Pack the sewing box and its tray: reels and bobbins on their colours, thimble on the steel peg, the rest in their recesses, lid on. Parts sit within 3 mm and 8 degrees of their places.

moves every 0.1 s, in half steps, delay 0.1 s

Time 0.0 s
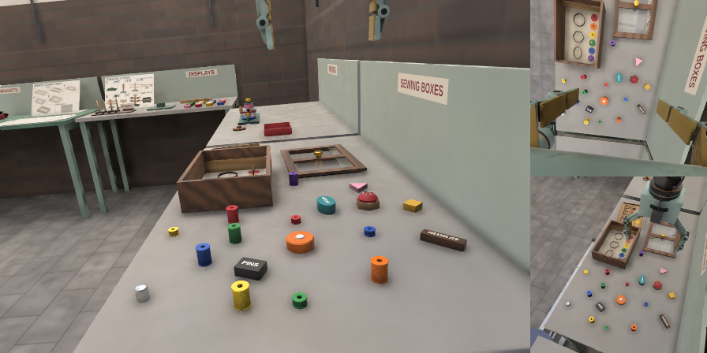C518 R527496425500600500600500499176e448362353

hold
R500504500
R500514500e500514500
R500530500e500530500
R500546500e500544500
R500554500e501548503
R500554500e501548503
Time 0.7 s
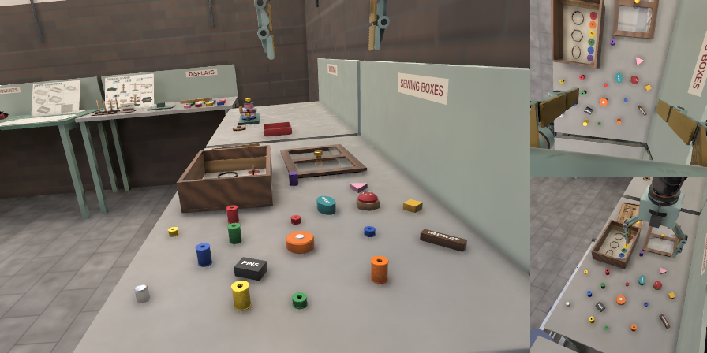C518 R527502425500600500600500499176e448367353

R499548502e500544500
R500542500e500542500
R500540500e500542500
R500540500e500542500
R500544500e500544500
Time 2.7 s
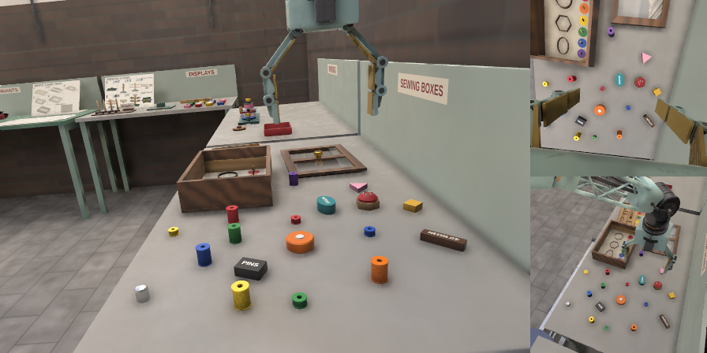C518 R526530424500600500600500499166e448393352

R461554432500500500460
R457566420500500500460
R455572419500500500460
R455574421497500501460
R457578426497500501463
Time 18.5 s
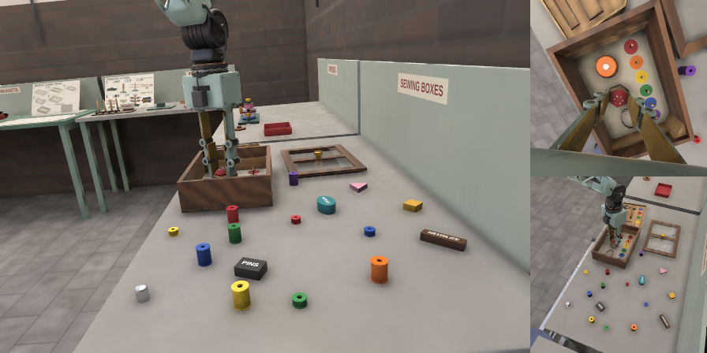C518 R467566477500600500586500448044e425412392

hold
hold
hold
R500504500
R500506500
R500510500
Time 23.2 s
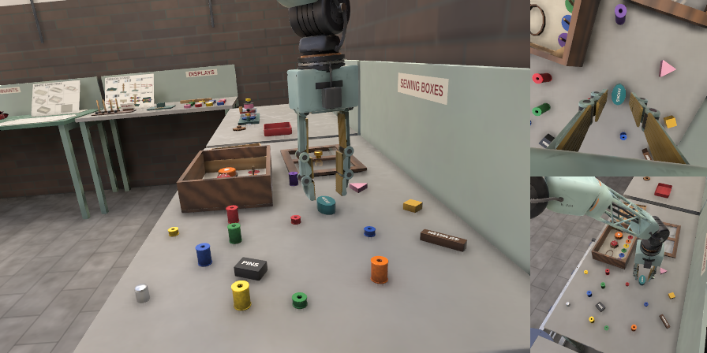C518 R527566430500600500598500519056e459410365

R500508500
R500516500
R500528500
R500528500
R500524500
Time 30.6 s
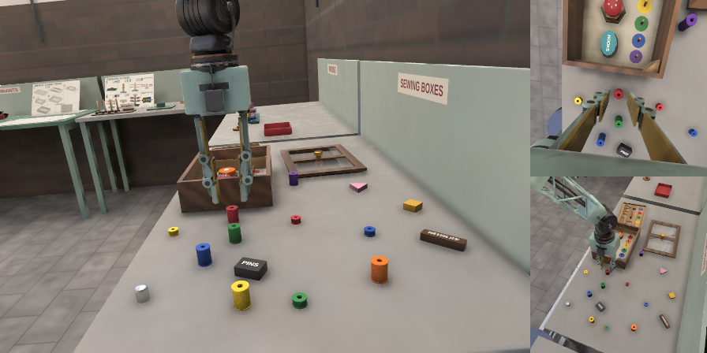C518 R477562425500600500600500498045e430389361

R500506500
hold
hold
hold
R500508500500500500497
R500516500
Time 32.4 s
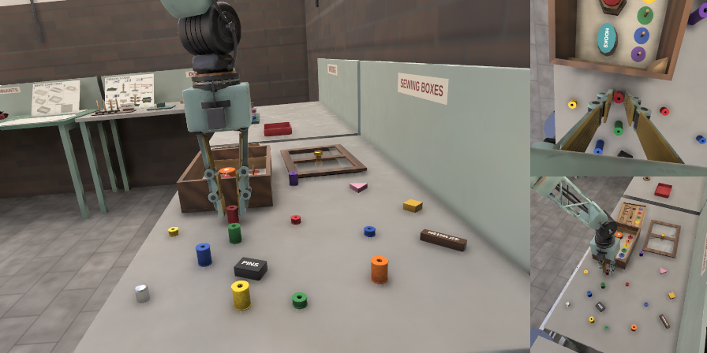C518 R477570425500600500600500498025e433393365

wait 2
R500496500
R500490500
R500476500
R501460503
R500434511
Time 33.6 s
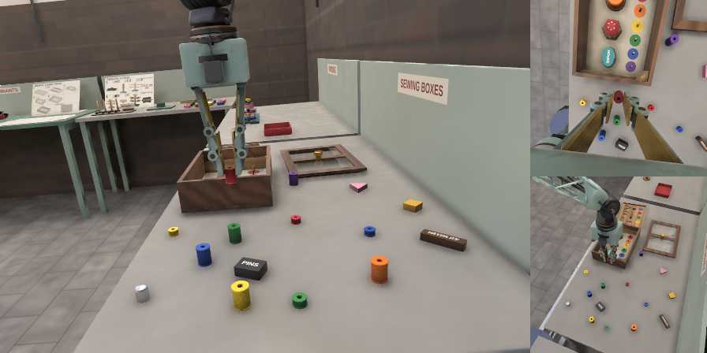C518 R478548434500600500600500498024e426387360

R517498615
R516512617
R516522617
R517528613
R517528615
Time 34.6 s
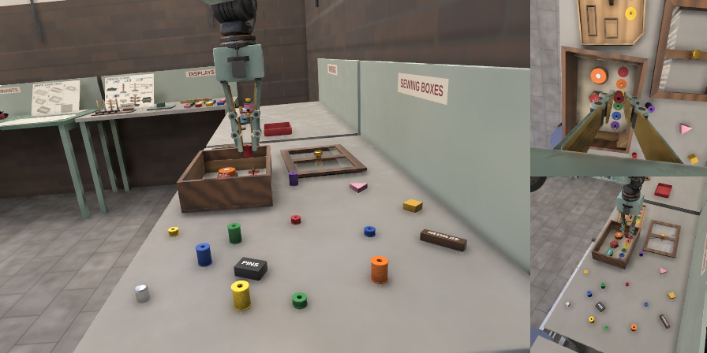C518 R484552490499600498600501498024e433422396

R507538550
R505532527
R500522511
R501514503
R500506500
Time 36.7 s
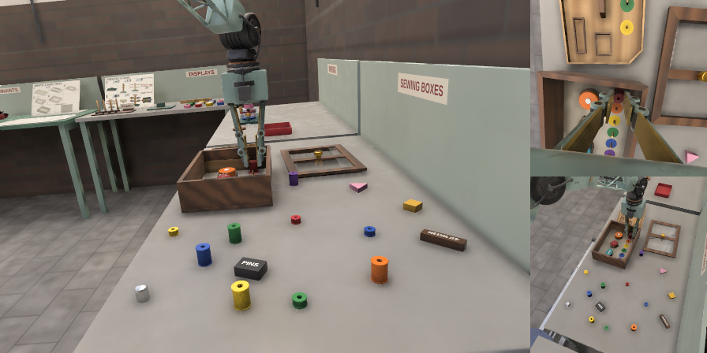C518 R486567502500600500600500498024e436436406

hold
hold
R500504500500500500510
R500504500500500500506
hold
hold
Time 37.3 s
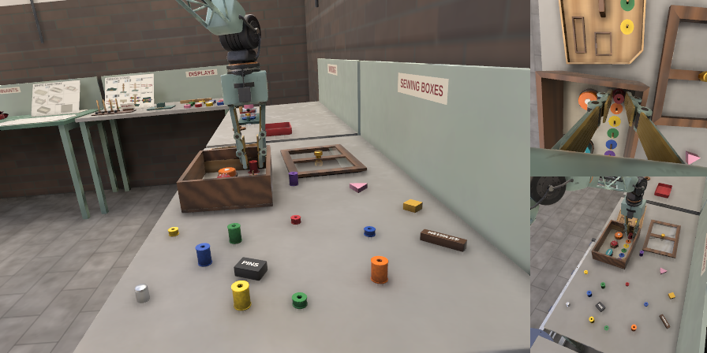C518 R486568502500600500600500498031e436436406

R500496500
R500492500
R500480500
R500466500
R504444491
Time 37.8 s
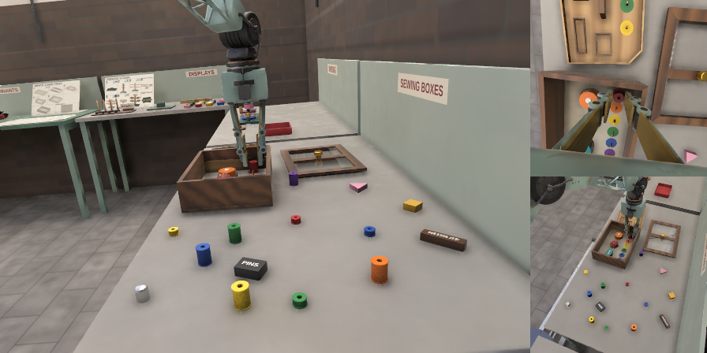C518 R486565502500600500600500498030e435436405

R509422476
R517418449
R526430424
R534454404
R538474393
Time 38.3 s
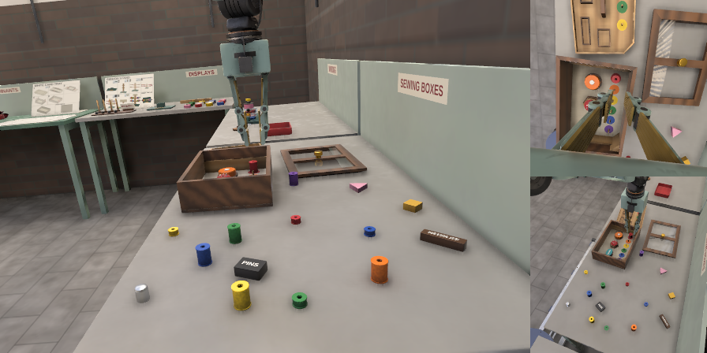C518 R491547488501600501600499499030e435418392

R538492388
R538504388
R538508388
R538510388
R537510390
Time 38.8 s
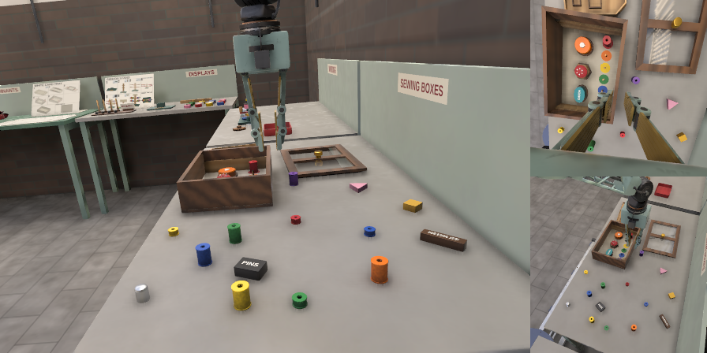C518 R500547462500600502600500498030e439407378

R537512390
R540510389
R538510388
R538510388
R537510390
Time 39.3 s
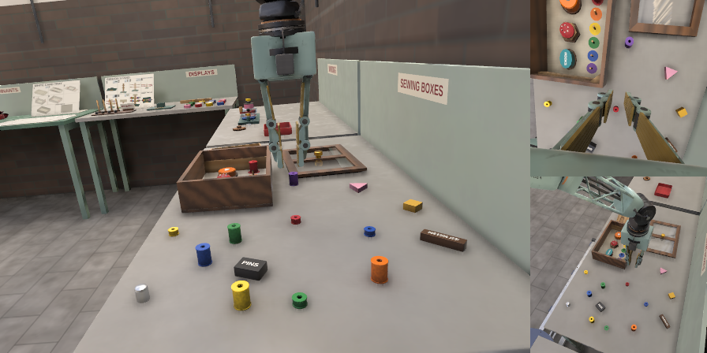C518 R511550431500600502600500498030e445397360

R540512389
R540510389
R537510390
R537512390
R538512388
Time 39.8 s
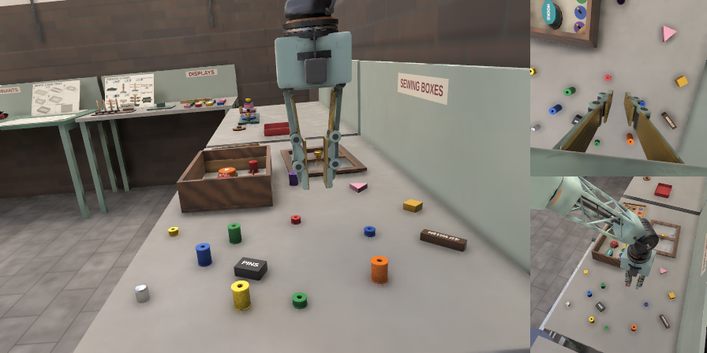C518 R521552406500600501600500498030e450393348

R538510388
R537514390
R539516391
R537522396
R533524408
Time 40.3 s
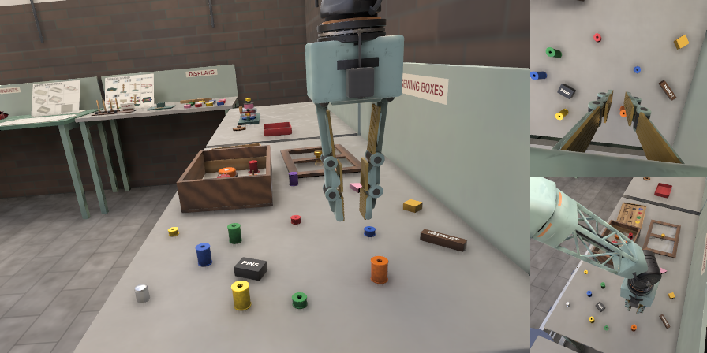C518 R531556378500600501600500498030e456390334

R524530430
R517530455
R508526478
R503518493
hold
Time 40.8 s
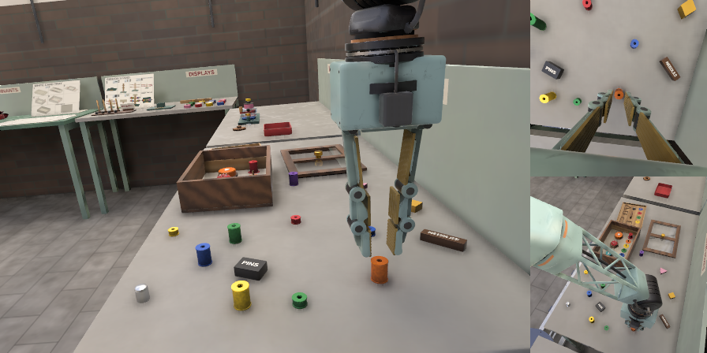C518 R536563364500600501600500498030e463393327

R499502502
hold
hold
R499508502500500500513
R499518502
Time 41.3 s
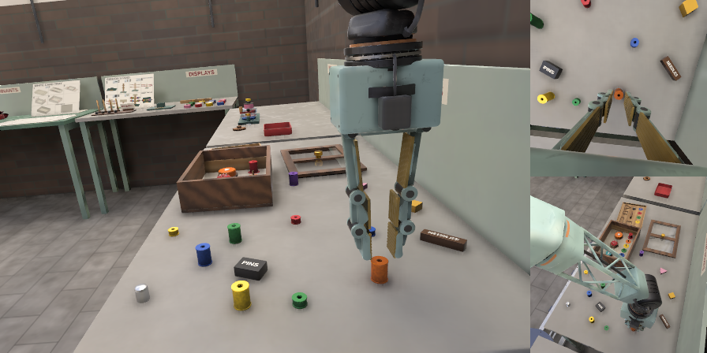C518 R536563364500600500600500498030e463393328

R499528502
R500528500
R500522500
R500514500
R500504500
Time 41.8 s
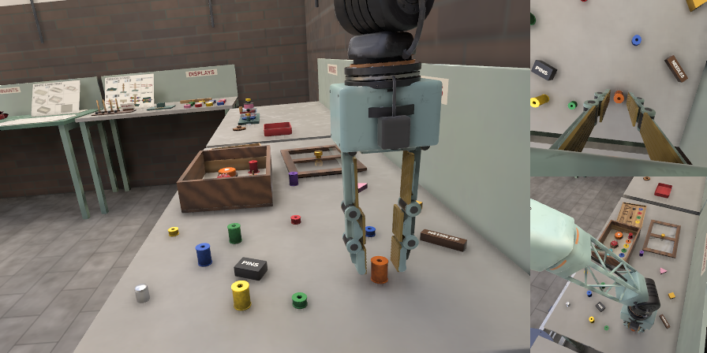C518 R536570364500600500600500498043e467396330

hold
hold
R500500500500500500472
hold
hold
hold
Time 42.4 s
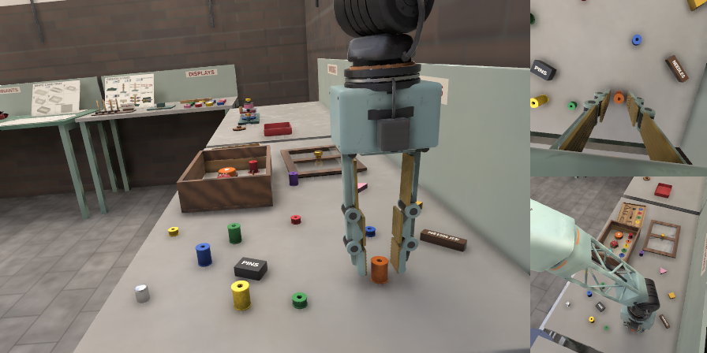C518 R536570364500600500600500498038e467396330

hold
hold
R500498500
R500494500
R499488502
R496478509
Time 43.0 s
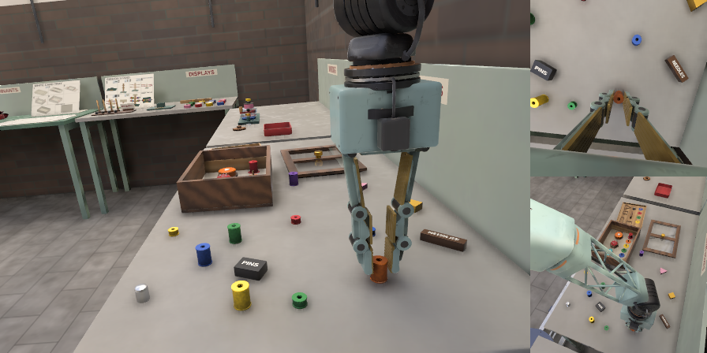C518 R536569364500600500600500498024e466396330

R492466522
R481460551
R471460579
R463466599
R462472607
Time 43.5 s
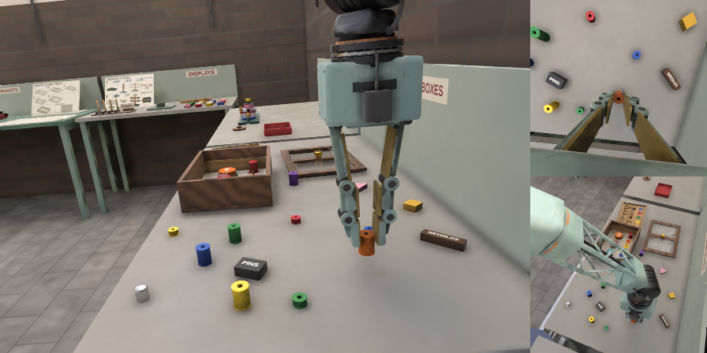C518 R532561374500600500600500498024e460392333

R461478609
R459480611
R459482611
R458482612
R459482611
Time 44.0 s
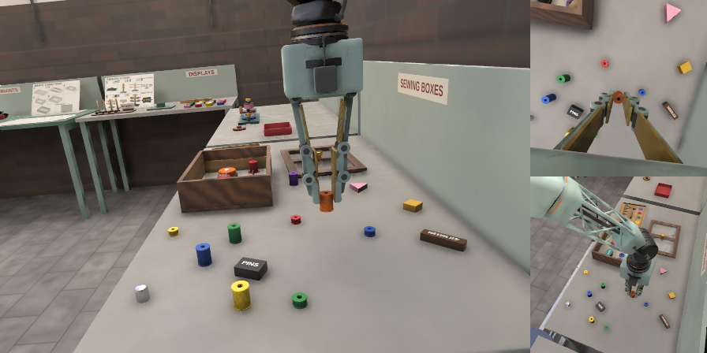C518 R521555401501600498600499498024e451393347

R459482609
R460482611
R460484611
R459482611
R461482609
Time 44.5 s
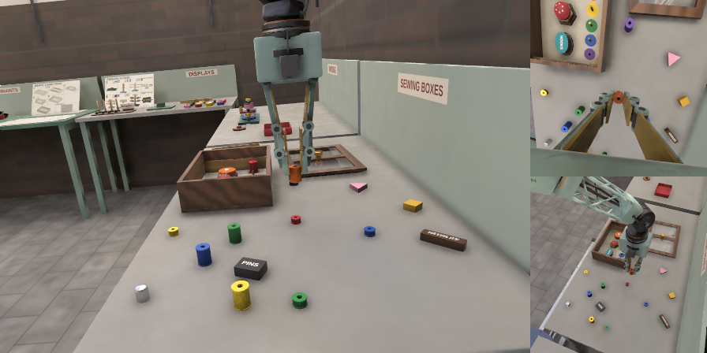C518 R509550433500600498600500498024e443398363

R459482609
R460484611
R460484611
R460486611
R459490611
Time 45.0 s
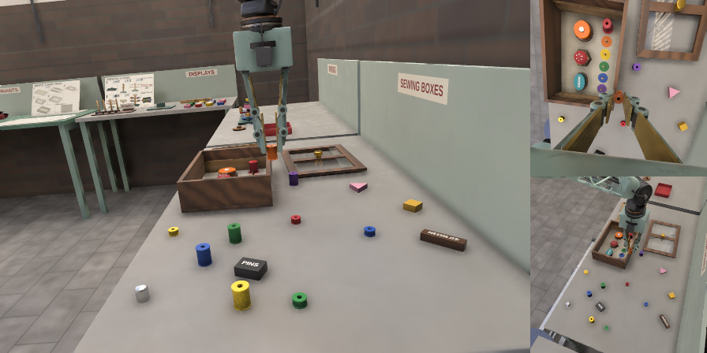C518 R499545458500600498600500498024e438404375

R459498611
R462518607
R465540600
R472564579
R483574551
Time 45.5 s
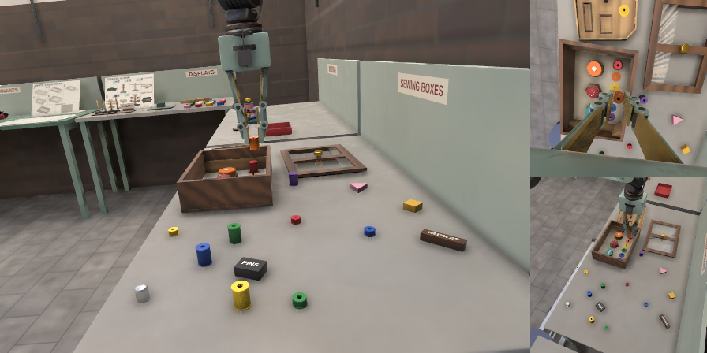C518 R488547485500600498600500498024e434417392

R493564525
R499546508
R502526501
R503516499
R501506498
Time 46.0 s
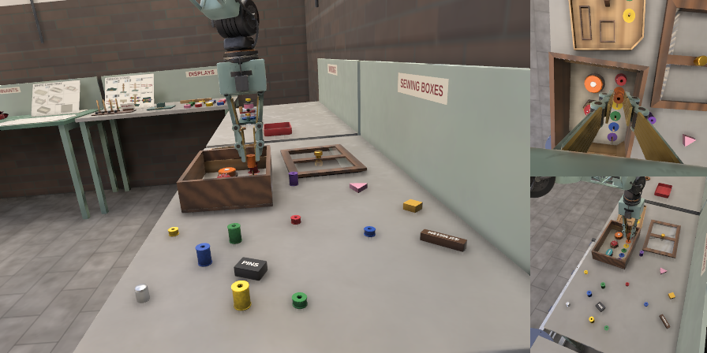C518 R485561492500600500600500498024e435426399

hold
hold
hold
R502502501
R500506500
R500510500
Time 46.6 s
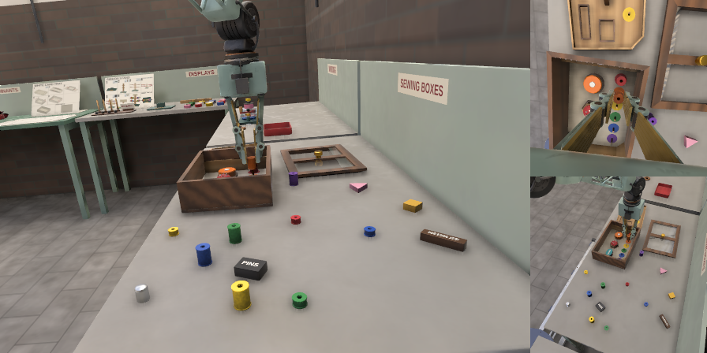C518 R486561492500600500600500498024e435426399

R500510500
R500510500
R500510500
R500510500
R500510500
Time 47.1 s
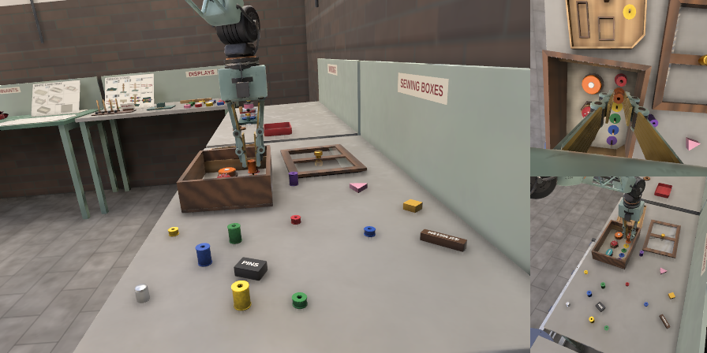C518 R485564492500600500600500498024e435427399

R500510500
R500510500
R501510498
R501510498
R500508500
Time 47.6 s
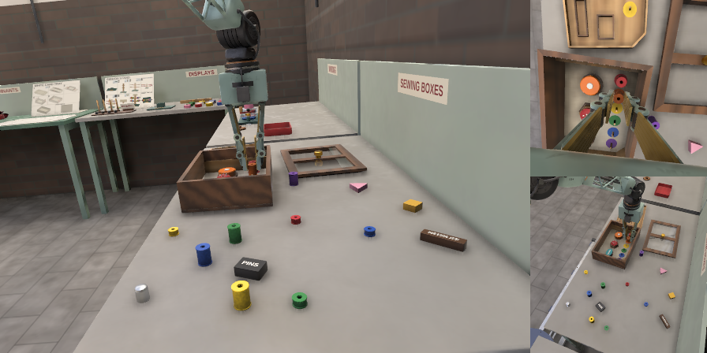C518 R486567492500600500600500498024e435428400

hold
hold
R500502500500500500510
R500502500500500500506
hold
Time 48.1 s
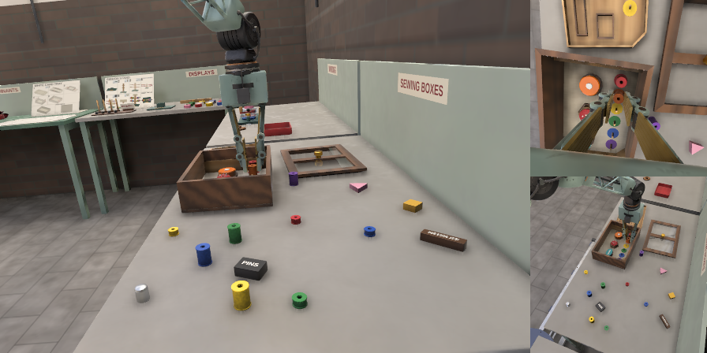C518 R486567492500600500600500498030e436428400

hold
hold
R500494500
R501482498
R499464497
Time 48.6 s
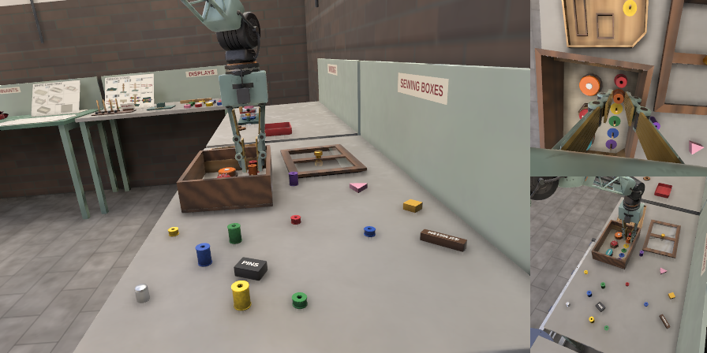C518 R486567492500600500600500498030e435428400

R500448483
R500434460
R499434429
R497448405
R496470390
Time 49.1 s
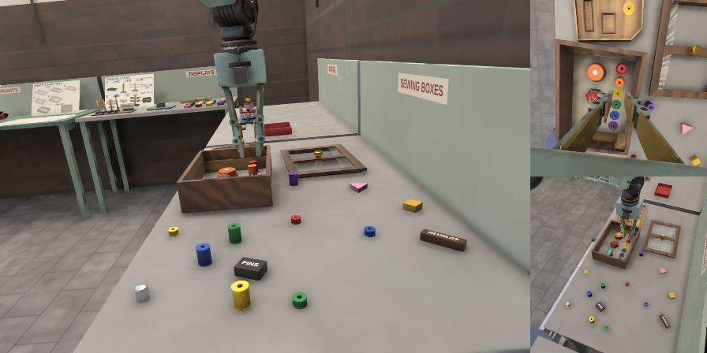C518 R486553482500600501600500498030e433417392

R499484384
R497492382
R497498382
R497504382
R497504382
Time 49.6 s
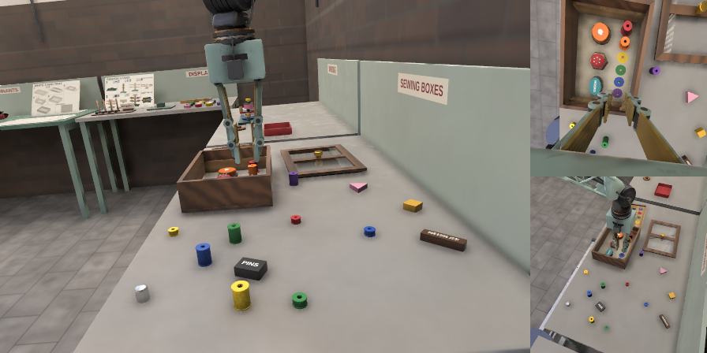C518 R486550452501600502600499498030e431398373

R497502382
R497502382
R497504382
R497504382
R497502382
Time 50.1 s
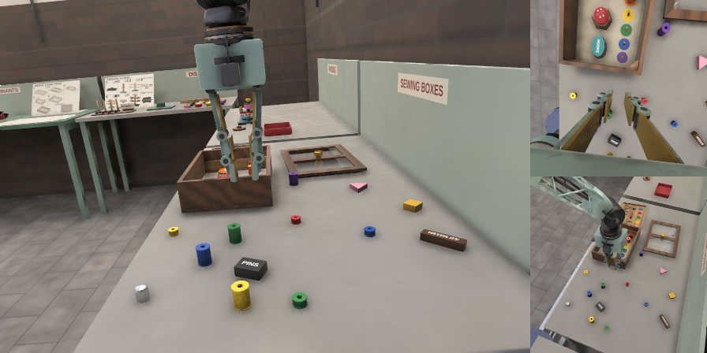C518 R485551419500600502600500498030e430384352

R497502382
R498504380
R497504382
R497504382
R499504382
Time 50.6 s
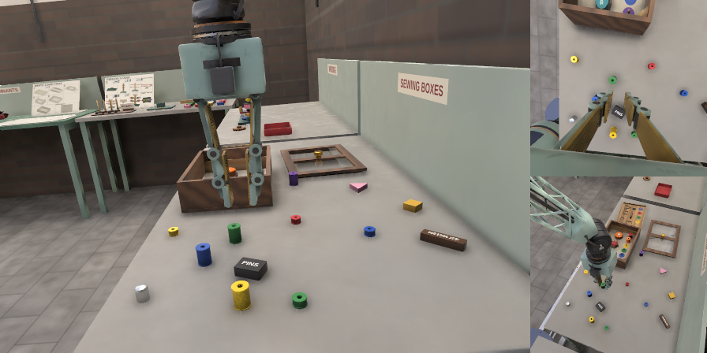C518 R485552392500600502600500498030e430378339

R499510382
R499514384
R498524392
R499534406
R501540430
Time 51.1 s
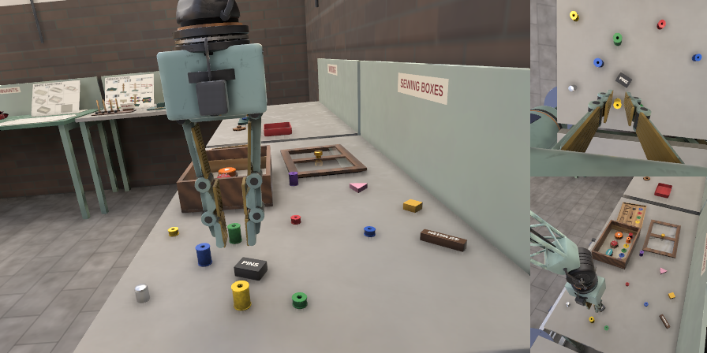C518 R485555363500600502600500498030e431373324

R500538460
R500530483
R501520496
R500512500
hold
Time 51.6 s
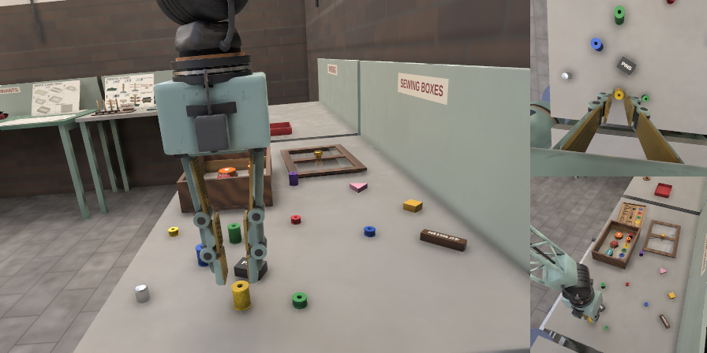C518 R485563355500600500600500498030e437375324

hold
hold
R502508501500500500513
R502516501
R502526501
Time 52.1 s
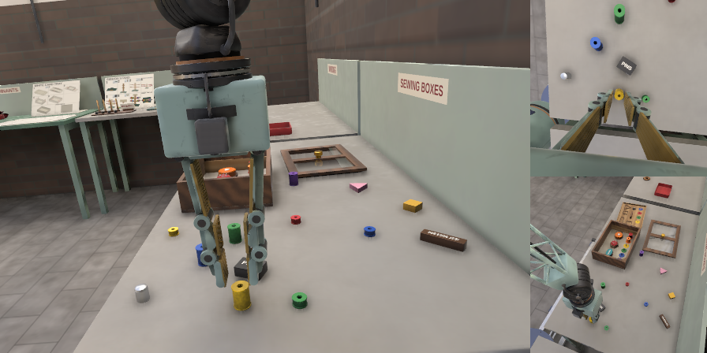C518 R485564355500600500600500498030e437376324

R500528500
R500524500
R498512499
R498504499
hold
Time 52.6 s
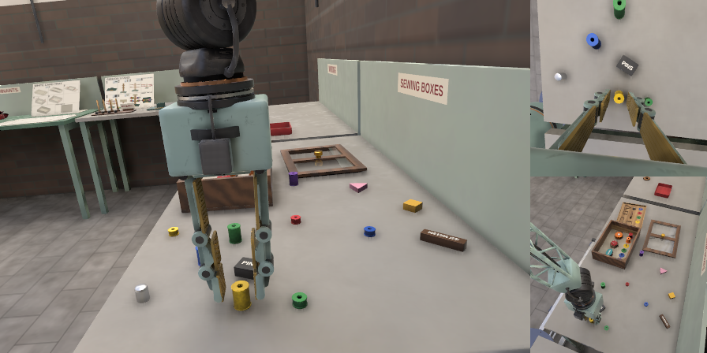C518 R485570355500600500600500498043e442379327

hold
hold
R500500500500500500472
hold
hold
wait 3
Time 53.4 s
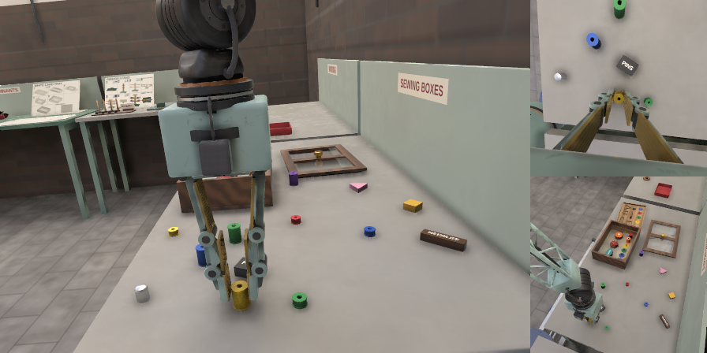C518 R485570355500600500600500498024e442379327

R502498501
R502494501
R500484504
R498472510
R500464530
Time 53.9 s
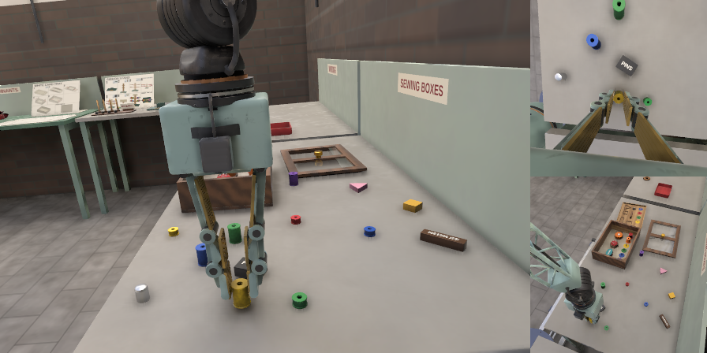C518 R485568356500600500600500498024e439377326

R501462560
R501464588
R503468601
R502472608
R503478612
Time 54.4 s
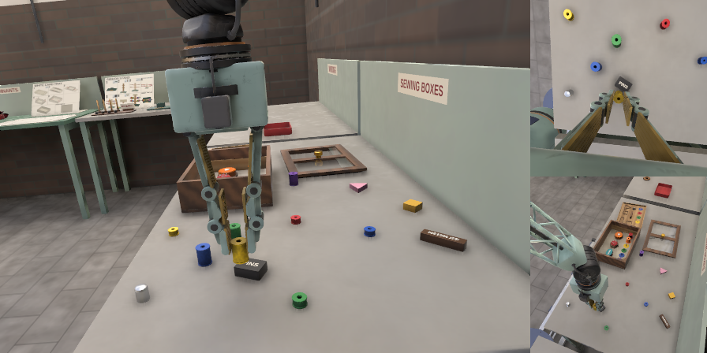C518 R485559372500600498600500498024e433376332

R503480612
R503482612
R503482612
R502482614
R502482614
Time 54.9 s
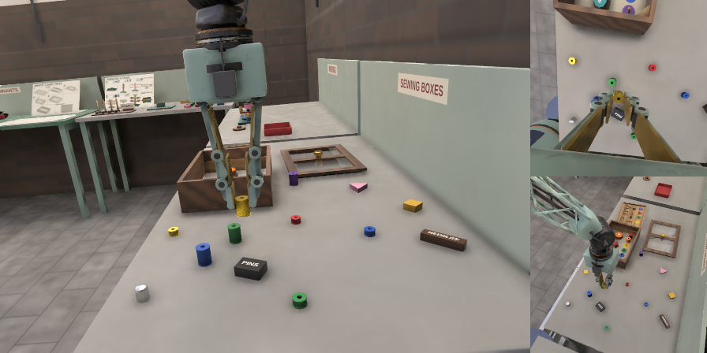C518 R485553403500600498600500498024e431382347

R503482612
R503484612
R503482612
R503482612
R504482610
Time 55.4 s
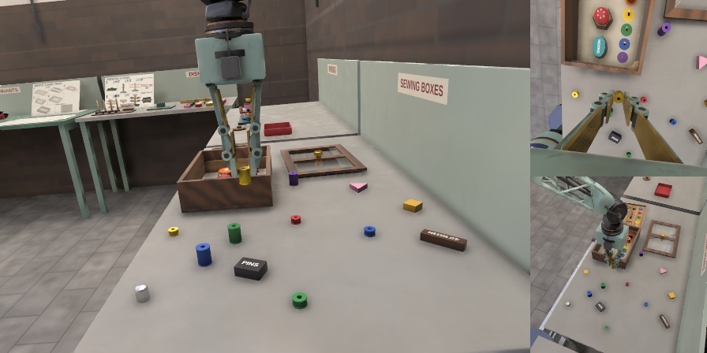C518 R485548432500600498600500498024e430390361

R503484612
R503486612
R503490612
R505498613
R504516610
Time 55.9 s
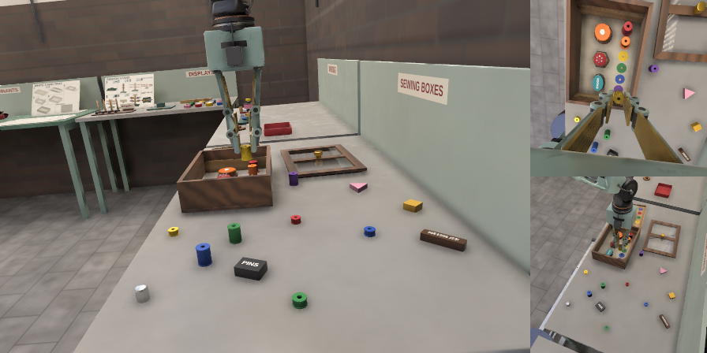C518 R485544457500600498600500498024e431398374

R504536604
R503556584
R502570556
R503566531
R502550511
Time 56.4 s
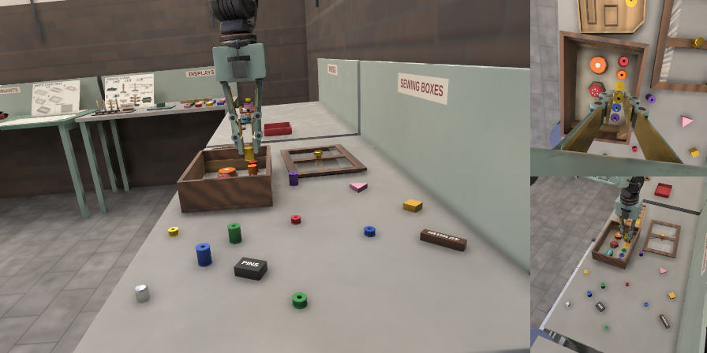C518 R485553480499600498600501498024e433415391

R501530503
R501518498
R501508498
hold
hold
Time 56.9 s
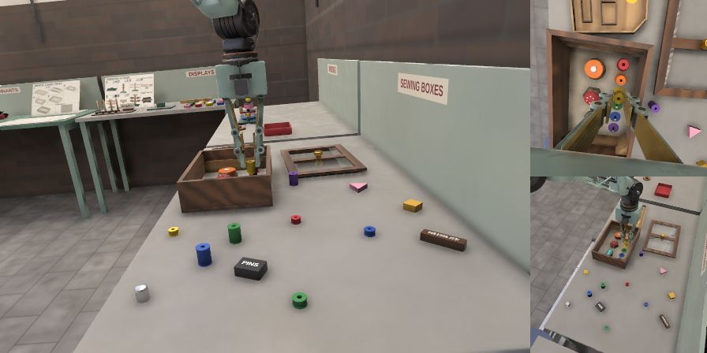C518 R485561482500600500600500499024e434418393

hold
R500504500
R500508500
R500512500
R500510500
R500510500
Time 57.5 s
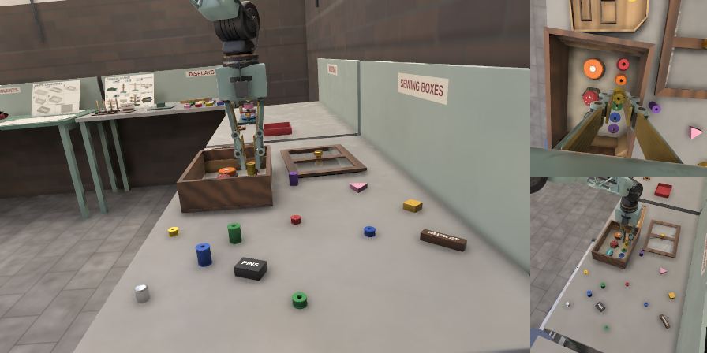C518 R485563482500600500600500498024e435419393

R500510500
R500512500
R500510500
R500510500
R500510500
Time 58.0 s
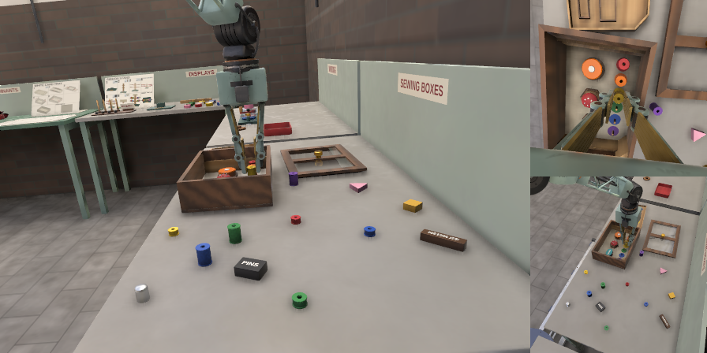C518 R485565482500600500600500498024e435420394

R500512500
R500510500
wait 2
R500504500500500500510
R500504500500500500506
hold
